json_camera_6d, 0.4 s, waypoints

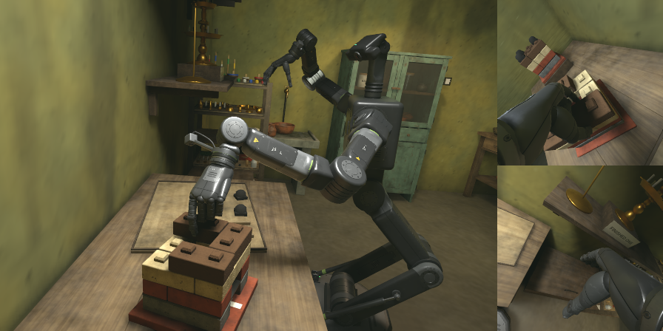R 133 -374 1453, -8 95 31, -97 -14 19, 96, tips 15 -12 123, 21 106 124, 4 106 125, -13 107 122, -28 104 102. L -107 134 733, -10 95 31, 33 -27 90, 33, tips 16 -14 124, 16 -80 126, 7 -45 63, -10 -43 56, -22 -42 51. Base. Camera 1324, 8 -95 -31
{"right": {"position": [0.133, -0.374, 1.453], "rotation": [-0.226, 0.286, -0.931, -0.971, -0.142, 0.192], "gripper": 0.096, "thumb": [0.015, -0.012, 0.123], "index": [0.021, 0.106, 0.124], "middle": [0.004, 0.106, 0.125], "ring": [-0.013, 0.107, 0.122], "little": [-0.028, 0.104, 0.102]}, "left": {"position": [-0.107, 0.134, 0.733], "rotation": [-0.938, -0.190, 0.290, 0.334, -0.266, 0.904], "gripper": 0.033, "thumb": [0.016, -0.014, 0.124], "index": [0.016, -0.080, 0.126], "middle": [0.007, -0.045, 0.063], "ring": [-0.010, -0.043, 0.056], "little": [-0.022, -0.042, 0.051]}, "base": [0.000, 0.000, 0.000]}

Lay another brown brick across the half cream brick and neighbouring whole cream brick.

{"right": {"position": [0.133, -0.374, 1.453], "rotation": [-0.226, 0.287, -0.931, -0.971, -0.143, 0.192], "gripper": 0.096, "thumb": [0.015, -0.012, 0.123], "index": [0.021, 0.106, 0.124], "middle": [0.004, 0.106, 0.125], "ring": [-0.013, 0.107, 0.122], "little": [-0.028, 0.104, 0.102]}, "left": {"position": [-0.106, 0.130, 0.731], "rotation": [-0.938, -0.191, 0.291, 0.334, -0.266, 0.904], "gripper": 0.037, "thumb": [0.016, -0.012, 0.124], "index": [0.015, -0.082, 0.126], "middle": [0.007, -0.045, 0.063], "ring": [-0.010, -0.042, 0.056], "little": [-0.021, -0.042, 0.051]}, "base": [0.000, 0.000, 0.000]}
